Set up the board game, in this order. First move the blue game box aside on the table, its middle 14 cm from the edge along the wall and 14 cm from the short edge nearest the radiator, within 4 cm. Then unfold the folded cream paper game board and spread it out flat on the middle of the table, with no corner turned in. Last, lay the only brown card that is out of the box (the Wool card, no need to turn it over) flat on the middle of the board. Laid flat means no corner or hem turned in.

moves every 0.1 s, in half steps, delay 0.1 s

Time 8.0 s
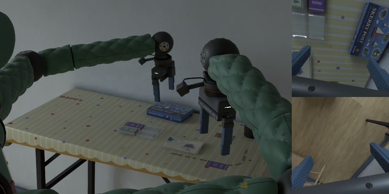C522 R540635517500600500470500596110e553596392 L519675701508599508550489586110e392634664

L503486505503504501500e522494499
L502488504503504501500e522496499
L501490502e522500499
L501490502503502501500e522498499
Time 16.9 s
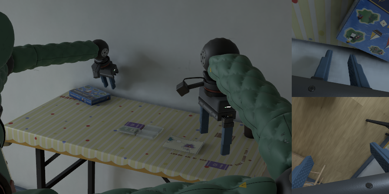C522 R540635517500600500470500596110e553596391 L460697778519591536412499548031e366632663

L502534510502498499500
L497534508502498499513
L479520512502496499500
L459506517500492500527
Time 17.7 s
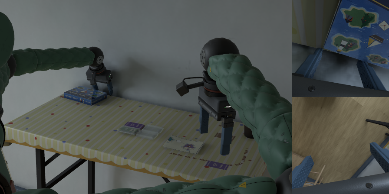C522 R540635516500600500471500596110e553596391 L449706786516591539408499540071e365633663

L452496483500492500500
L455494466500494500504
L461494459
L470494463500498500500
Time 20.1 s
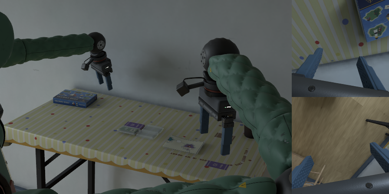C522 R540635517500600500470500596110e553597391 L459688755517597517452493588067e355627661

L543484449496534511500
L542484448496534511495
L541484450497534508500
L541484450497534508497
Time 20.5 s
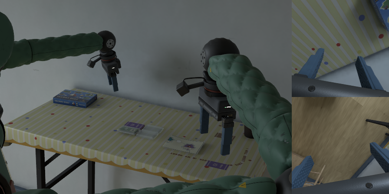C522 R540635517500600500470500596110e553596391 L468685744513599510476493597062e359629662

L542482448497536508500e544510510
L541482450498536510497e544506510
L541482450498534510500
L543484449496534511497
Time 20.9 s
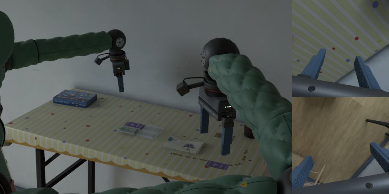C522 R540635517500600500470500596110e553596391 L477683735509599506500494600056e365629663

L539486451495534509500
L541488450497534508500
L540488453497534508500
L543488451497534508495
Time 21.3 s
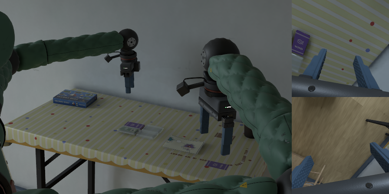C522 R540635517500600500470500596110e553596391 L487680724503600502529498596053e373631664

L543490451496534511500
L542490452494534511500
L545492450494534511500
L541494455494530511500
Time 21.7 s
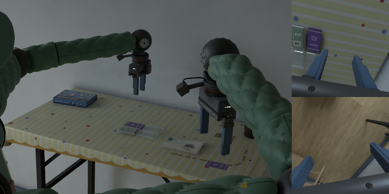C522 R540635517500600500470500596110e553596391 L496679715496600499550503587048e383633664

L526494470496518506500
hold
L497494497500500500500
R497496497
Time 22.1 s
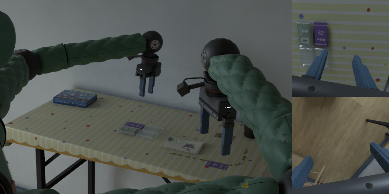C522 R540635517500600500470500596110e553596392 L500679710491600497559507581048e387634664

L504496494500502500497
L520498477497514503500e539500499
L537498461495528509497e565504498
L547496454494534511500
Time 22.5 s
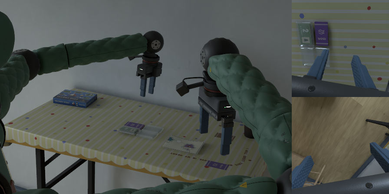C522 R540635517500600500471500596110e553596391 L503679707489599496565510576043e392633664

R500498496 L546498452494532511500
L544496453494532511500
R497496497 L544496453494534511497
L545496455494532511500
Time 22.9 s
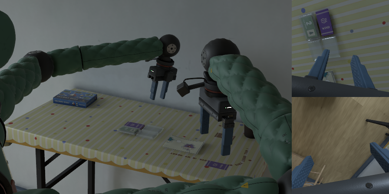C522 R540635517500600500470500596110e553596392 L514679698479598496580519557040e405635663

L549496453494534511500
L549496453494534511500
L545498455494532511496e578488483
L547498454494532511500e577472482
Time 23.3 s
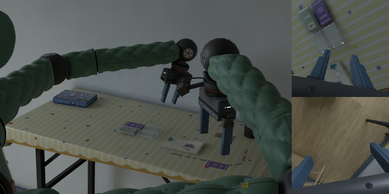C522 R540635517500600500470500596110e553596392 L524680688470595498589529534036e418635661

L547494454494534511500e578468479
L547494454494534511500e579464476
Re503508512 L545496455494534511496e582462473
Re503508512 L546498457494532511500e581462469
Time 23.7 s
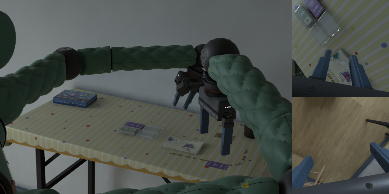C522 R540635517500600500470500596110e553596392 L536680678460592503592539507032e431626657

L546502457494532511500e583464466
L546504457495532513500e587460460
L548508456498530514500e593460453
L555512448502528519500e611470440
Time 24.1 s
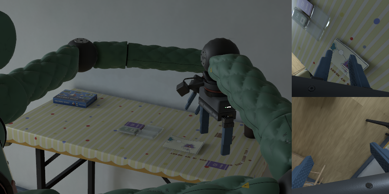C522 R540635517500600500470500596110e553596392 L545682670454588509587547486032e446616650

L559518446506524523500e626482426
L560524448509524524500e626500419
L554528451509524524500e617518419
L538530463507520521500
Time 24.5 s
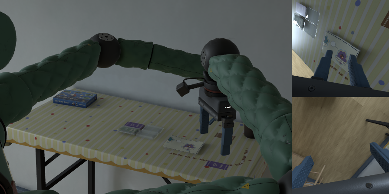C522 R540635517500600500470500596110e553596392 L558687659442578522574562473032e468613636

L521532475506516517500
L498538490
R497496499 L482542499
R497496499 L473540508500500500500
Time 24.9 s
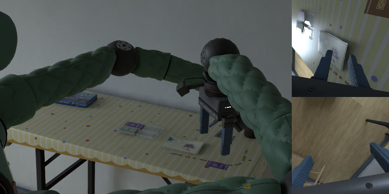C522 R540635517500600500471500596110e553596392 L560696656437571530564570469032e473617633

L477534506
L486518502
R500498496
hold
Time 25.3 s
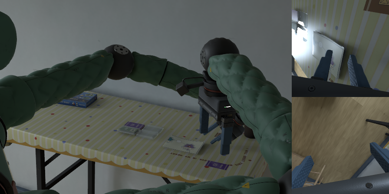C522 R540635517500600500471500596110e553596392 L558702657437571530564570469032e471620634

L499496498
L497498499
L490504502
L482512504
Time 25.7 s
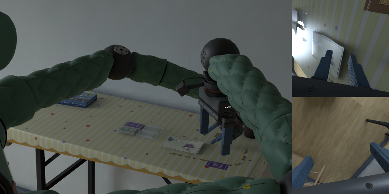C522 R540635517500600500470500596110e553596392 L557702657437571530564570469032e471620635

L478512506e505514496
L478508506500502500500e505508496
L481498507
L479494507500500500497
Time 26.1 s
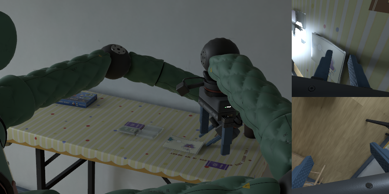C522 R540635517500600500471500596110e553596392 L553705659437571531564570469031e468620637

L476488509
L476482509
L476480509
L477482506500500500492
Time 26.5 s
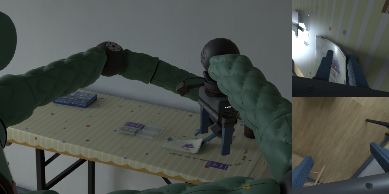C522 R540635517500600500470500596110e553596392 L548703661437571530564570469029e463618641

hold
L499494498500500500495
L505498496
L505498496502500499495
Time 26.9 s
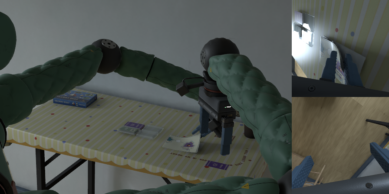C522 R540635517500600500471500596110e553596392 L547701662437571530564570468016e462617641

L502498495
L502496495500500500496
L502496495
L505498496500500500495
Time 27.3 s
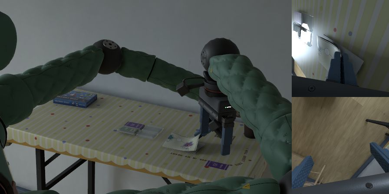C522 R540635517500600500470500596110e553596392 L548702661437571530564570469003e462618641

L505498496
L504496494
hold
L499496498
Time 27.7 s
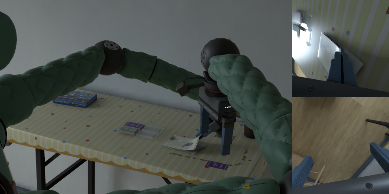C522 R540635517500600500471500596110e553596392 L549702661437571531564570469002e463618640

hold
hold
hold
L497470495498500496500
L496442491497500493500
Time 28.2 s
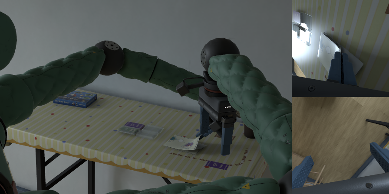C522 R540635517500600500470500596110e553596392 L549700661438572530565569468002e462617641

L491420491494496487500e482468508
R497496497 L485410492495490485500
L479414492495480485500
L473426495496470486500e473484513
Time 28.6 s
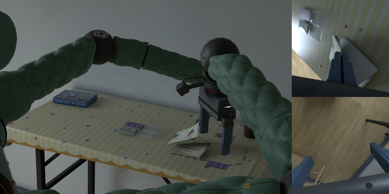C522 R540635516500600500470500596110e553596392 L546683659444579523574561471002e453609646

L471430496496466486500e479468507
L472432493496468486500e478462506
L474434492496466486500e477478508
L479442492497466488500e484494508
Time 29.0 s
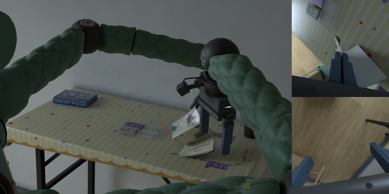C522 R540635517500600500470500596110e553596392 L540668658449586505586551492002e443601650

L485454492499464494500e495500503
L491466491499464498500e507502497
L493474490500464500500
L495474489500464500500
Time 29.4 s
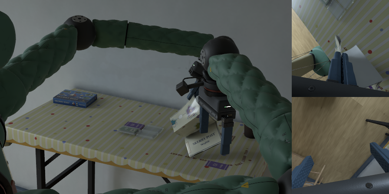C522 R540635517500600500470500596110e553596392 L539662657451587492586549515002e439600651

L495474489500464500500
L497476488500464500500
L497478488500464500500e514502496
R500500500502500499494 L499480489500464500500e514502496
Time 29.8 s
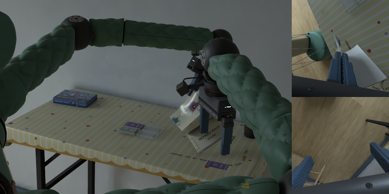C522 R540635517500600500470500596110e553596392 L538657655455587479579549537002e436600652

R505512520504502500500 L501480488500462500500e512504497
R510524546510504502483 L501484488500464500500e510506498
R518538571516506501500 L502484490500464500500
R520546586519508502489 L502484490500464500500
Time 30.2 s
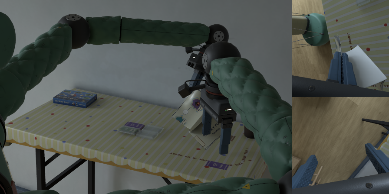C522 R543642528499600508474492596084e554600397 L539654653462587468565550557002e434599653

R523552593521510501500e514550564 L503486488498464501500
R524552595521510501489e512552565 L505486487498464501500
R524550595521508501500e511556566 L505488487498464501500
R524552595523508502489e508558565 L505490487497464499500
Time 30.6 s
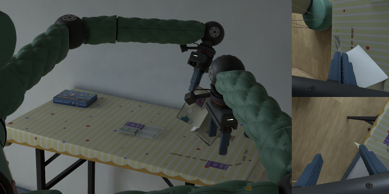C522 R548652547498598520480480596071e557610410 L540653651470586459550551570002e430600655

R523552597523510502500 L505492487496464500500
R524550595522510501489 L506494489496464502500
R524550595521508501500 L506498489496464502500e501508502
R525550596521508501489 L508500488498462501500e496506502
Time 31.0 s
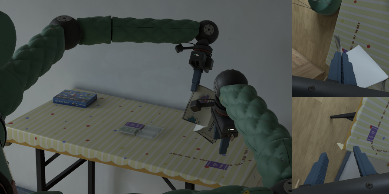C522 R553664568498594535487465593049e558621422 L542653649482585450529553580002e425601656

R525550596522510501500 L506502489498462501500e493510503
R523548593522510501489 L505508491496466500500e495514504
R524548595523510502500 L503514492496466500500
R525548596523508502489 L503524492498468501500
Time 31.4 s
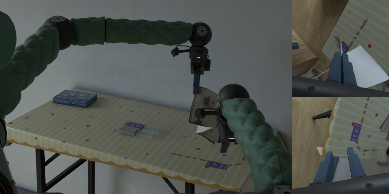C522 R560676591499586551495449586018e556632435 L543656648497583445504555583002e419602658

R527550596522508501500 L497550495498478501500
R526548594522510501492 L492572497497488499500
R525548592521510501500 L486584498497492499500e506532504
R523544588521510501494 L485584500500494500500
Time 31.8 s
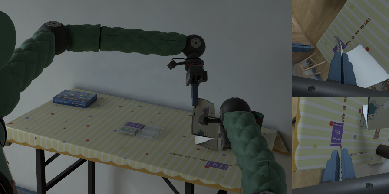C522 R565686610501579561500439579006e552644449 L542670648502582443496557582002e415608660

R517532569516508501500 L488566499500496500500
R513522547513506499500 L490548498500496500500
R506508522 L495520498
R502500504 L496504497
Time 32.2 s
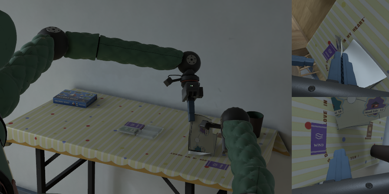C522 R568692621503573568503432573000e548650457 L541682648504582443494557582002e414612661

hold
hold
hold
hold
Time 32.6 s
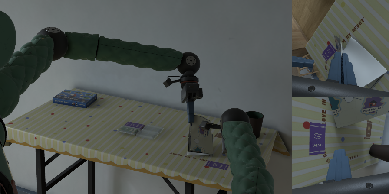C522 R568692621504573568503432573000e548650457 L540682648504582443494557582002e414612661

L499496498
R498494496
hold
R497494497 L499496498
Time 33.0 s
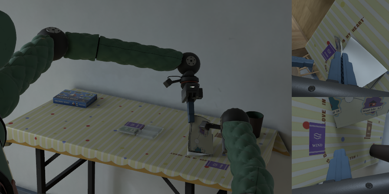C522 R568692621504573568503432573000e548650457 L541682648504582443494557582002e414612661

hold
hold
R495498498500492500500 L484488490497506499500
R489500501500482500500 L469478481494512501500
R484500503500474500500 L454470473491518500500e498500501
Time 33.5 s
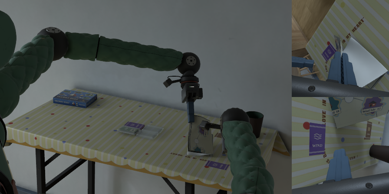C522 R567692621499573568499432573000e548651458 L538680647501581441498559581002e412613661

R482500504498468501500 L446470465489524501500e494500501
R482502504497464499500 L449480462487526501500e504506500
R482502504497464499500 L457496460486528502500
R481504502497466499500 L465510459488526503500
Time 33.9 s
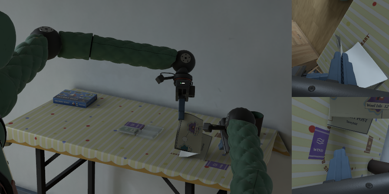C522 R564693622485574565482433572000e546655463 L529676640492576436510564576002e408613662

R481504502499466498500 L473518460490524502500
R483502501499466498500 L481514469492518502500
R481502502497464499500 L485508478495514503500
R481502502497466499500 L490504489
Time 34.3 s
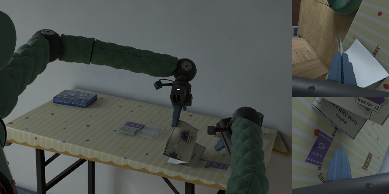C522 R560695623469576558464434566000e542656470 L524680633480572433521570568002e410615662

R483502501497468499500 L496498495
R488502499498474501500
R488498499500482500500
hold
